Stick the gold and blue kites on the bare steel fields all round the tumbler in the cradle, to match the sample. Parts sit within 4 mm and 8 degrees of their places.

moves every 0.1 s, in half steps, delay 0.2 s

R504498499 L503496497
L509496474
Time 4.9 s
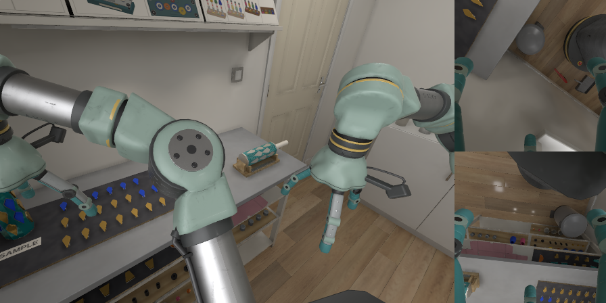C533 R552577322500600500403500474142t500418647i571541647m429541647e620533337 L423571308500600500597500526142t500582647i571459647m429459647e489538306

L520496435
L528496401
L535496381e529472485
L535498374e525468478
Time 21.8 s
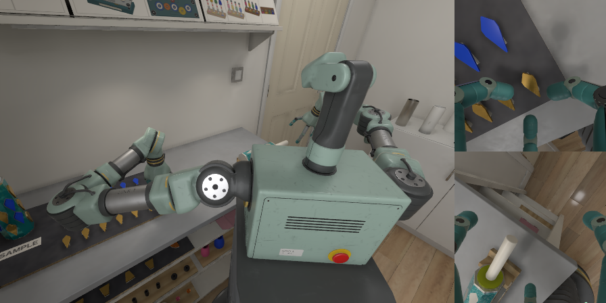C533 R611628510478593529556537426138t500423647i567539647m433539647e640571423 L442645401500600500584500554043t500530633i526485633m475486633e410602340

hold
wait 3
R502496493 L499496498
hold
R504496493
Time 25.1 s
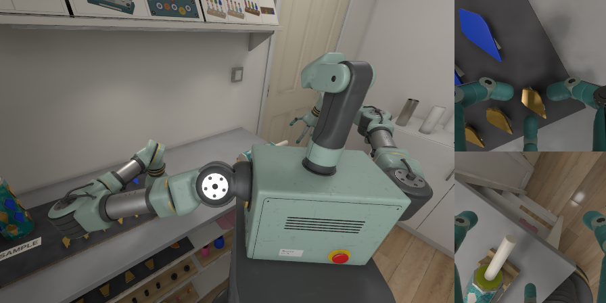C533 R612628510478593530556537426138t500423647i567539647m433539647e641571423 L441657401500600500584500554044t500530633i526485633m474485633e411605338

hold
L501496496500498500500t500494500i495503500m505502500
L503496495501496502500
Lm505502500
Lt500497500i495503500m505503500
Lt500498500i495503500m505503500
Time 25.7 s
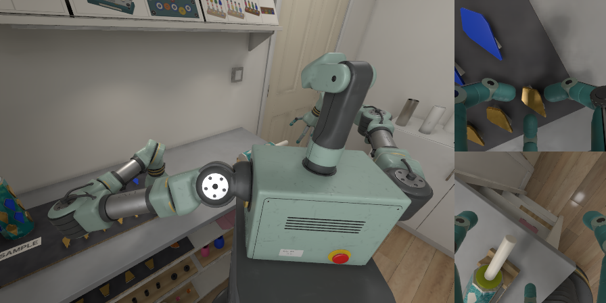C533 R612628510478593530556537426138t500423647i567539647m433539647e641571423 L441657401500600500584500555036t500525633i523487633m477487633e411605337

Lt500497500m505503500
Lt500497500i495503500m505503500
Lt500496500i495503500m505503500
Lt500496500i500500499m501501500
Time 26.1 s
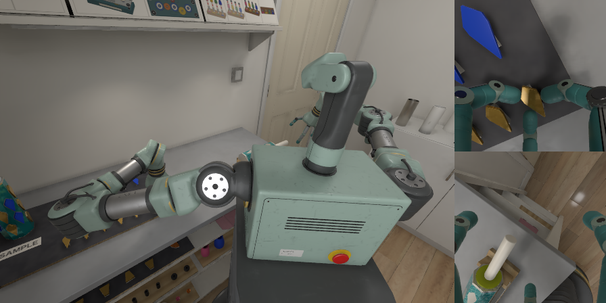C533 R612628510478593530556537426138t500423647i567539647m433539647e641571423 L442657401499600500583500555026t500522633i517490633m483490633e411605338

Lt500499500i500500499
Lt500499499i496503497m504503497
Lt500497497i492505496m507505495
Lt500498498i493504497m506505496
Li493504496m506505496
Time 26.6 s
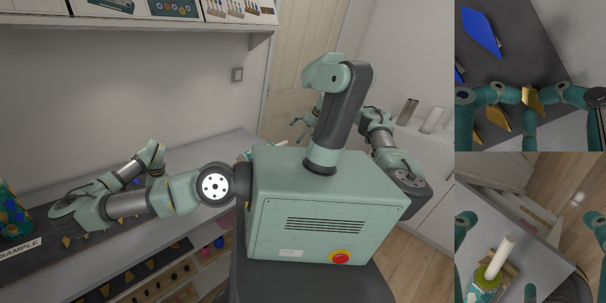C533 R612628510478593530556537426138t500423647i567539647m433539647e641571423 L441657401499600500583500555022t500519633i517490633m485490634e411605338

Lt500496498i493505496m506505496e501506504
Li493505495m506506495e508526506
Le514544506
Lm505506496e519554509
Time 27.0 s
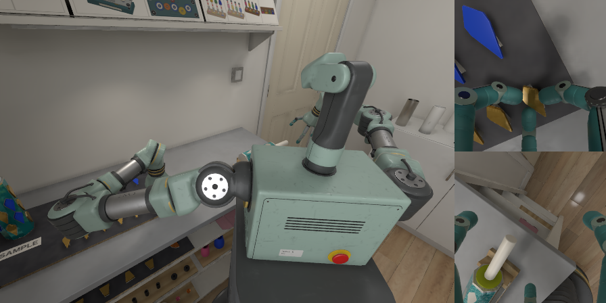C533 R612628510478593530556537426138t500423647i567539647m433539647e641571423 L441657401499600500583500555021t500520632i516491633m486490633e411605338

R501496498 Le522556510
L504490499500502500500e517540514
L507468502500506500500t500496497i497504498m502504498e500498521
L516442510500514500500t500496497m501504498e483452539
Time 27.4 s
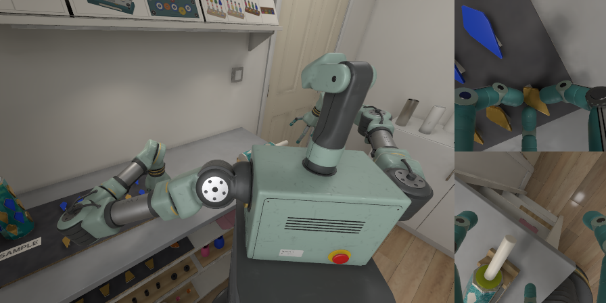C533 R612628510478593530556537426138t500423647i567539647m433539647e641571423 L441657401500600500583500555019t500521633i514491632m488491632e413613338

L534422523500526500500i498504499e469406564
L552412534500538500500t500495497i499504499m501503499e464368582
L560420538500538500500e472354588
L549440529500530500500t500494496i498505498e484366570
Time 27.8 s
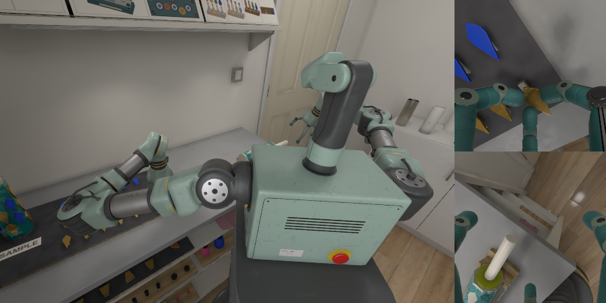C533 R612628510478593530556537426138t500423647i567539647m433539647e641571423 L445648403499600500588500547019t500522633i513491632m487492632e412609342

L532462517499518498500t500493496m502504498e492412542
L522476510499512498500i497506497
L522482510499510498500
L525482513501512498500t500495497i499504498m500503499
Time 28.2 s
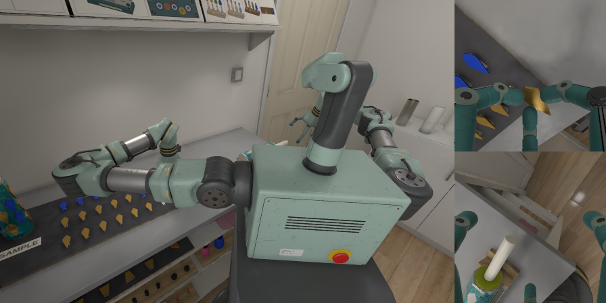C533 R612628510478593530556537426138t500423647i567539647m433539647e641571423 L452639409499600500595501532019t500521633i514491633m487492632e408588354

L528482517501512498500
L528482517500514500500
L528482517500514500500t500494496
L526482515500512500500
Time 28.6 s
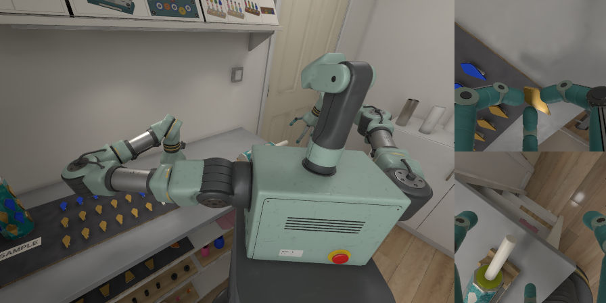C533 R612628510478593530556537426138t500423647i567539647m433539647e641571423 L456637411500600500597500526020t500521633i514492633m487492632e409592359

L528482517500514500500
L547476530500522500500
L568470546500532500500
L590462562500540500500
